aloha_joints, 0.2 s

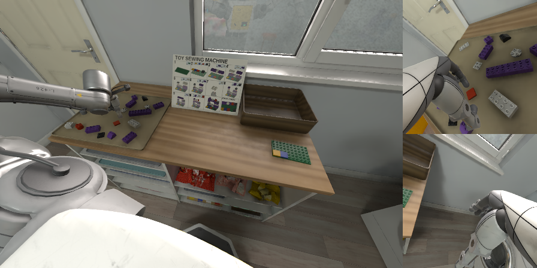R joints 36 124 -37 117 -84 48 -140, 463 -469 248, 0 0 -100, 97 -26 0, 104, tips 9 -10 133, 25 112 135, 7 113 135, -11 113 131. L joints 55 114 -85 129 49 -63 112, 440 626 99, -2 0 -100, -46 -89 1, 25, tips 15 -22 122, 17 -79 124, 7 -47 80, -10 -44 71. Torso joints 636. Base. Head 24 48. Camera 125 32 533, 61 27 -74, 41 -91 0
[0.951, 1.993, -1.479, 2.243, 0.849, -1.099, 1.950, 0.24, 0.015, -0.022, 0.122, 0.017, -0.079, 0.124, 0.007, -0.047, 0.080, -0.010, -0.044, 0.071, 0.631, 2.171, -0.654, 2.050, -1.467, 0.837, -2.451, 1.00, 0.009, -0.010, 0.133, 0.025, 0.112, 0.135, 0.007, 0.113, 0.135, -0.011, 0.113, 0.131, 0.636, 0.000, 0.000, 0.000, 0.418, 0.837]

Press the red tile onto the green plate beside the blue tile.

[0.918, 2.039, -1.502, 2.177, 0.847, -0.993, 1.900, 0.25, 0.015, -0.021, 0.122, 0.017, -0.079, 0.123, 0.007, -0.047, 0.080, -0.010, -0.044, 0.072, 0.630, 2.170, -0.652, 2.050, -1.469, 0.838, -2.450, 1.00, 0.009, -0.010, 0.133, 0.025, 0.112, 0.135, 0.007, 0.113, 0.135, -0.011, 0.113, 0.131, 0.636, 0.000, 0.000, 0.000, 0.418, 0.837]
